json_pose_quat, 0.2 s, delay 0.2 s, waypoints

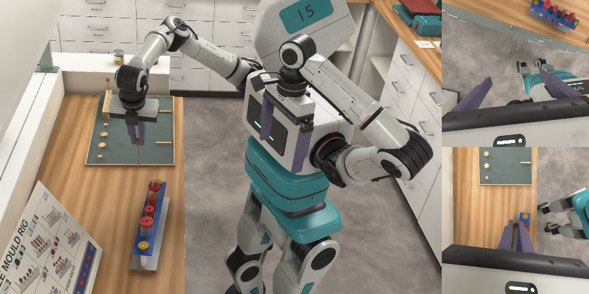R 469 -171 288, -15 -27 -95, -85 53 -2, 14. L 252 215 455, 0 0 -100, 0 -100 0, 128. Base. Camera 870 970 1169, -41 -69 -60, -88 47 7
{"right": {"position": [0.469, -0.171, 0.288], "rotation": [0.131, 0.478, -0.865, 0.082], "gripper": 0.014}, "left": {"position": [0.252, 0.215, 0.455], "rotation": [0.000, 1.000, 0.000, 0.000], "gripper": 0.128}, "base": [0.000, 0.000, 0.000]}

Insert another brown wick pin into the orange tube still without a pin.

{"right": {"position": [0.484, -0.075, 0.281], "rotation": [0.131, 0.469, -0.870, 0.080], "gripper": 0.000}, "left": {"position": [0.253, 0.215, 0.454], "rotation": [0.001, 1.000, 0.000, 0.000]}}
